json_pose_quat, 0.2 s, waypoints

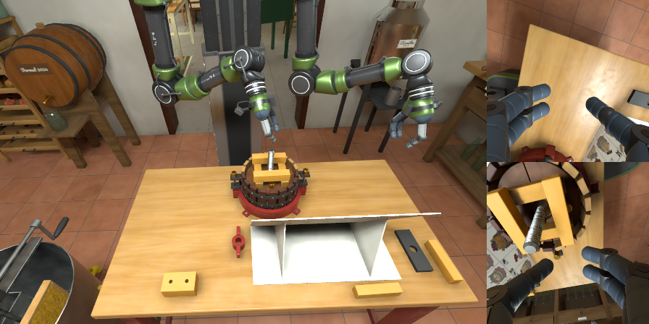R 311 68 252, 6 35 -93, -97 25 3, 32, tips 0 -25 146, 12 24 146, -12 24 147. L 381 499 214, 0 1 -100, 100 8 0, 40, tips 0 29 146, 12 -27 147, -12 -28 147. Base. Camera 932 -115 730, -72 10 -68, 16 99 -3
{"right": {"position": [0.311, 0.068, 0.252], "rotation": [0.134, -0.598, 0.781, 0.124], "gripper": 0.032, "thumb": [0.000, -0.025, 0.146], "index": [0.012, 0.024, 0.146], "middle": [-0.012, 0.024, 0.147]}, "left": {"position": [0.381, 0.499, 0.214], "rotation": [0.002, -0.677, -0.736, -0.002], "gripper": 0.040, "thumb": [0.000, 0.029, 0.146], "index": [0.012, -0.027, 0.147], "middle": [-0.012, -0.028, 0.147]}, "base": [0.000, 0.000, 0.000]}

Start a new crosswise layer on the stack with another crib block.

{"right": {"position": [0.311, 0.069, 0.252], "rotation": [0.133, -0.598, 0.781, 0.124], "gripper": 0.031, "thumb": [0.000, -0.024, 0.145]}, "left": {"rotation": [0.002, -0.678, -0.735, -0.002], "index": [0.012, -0.028, 0.147]}, "base": [0.002, 0.051, -0.072]}
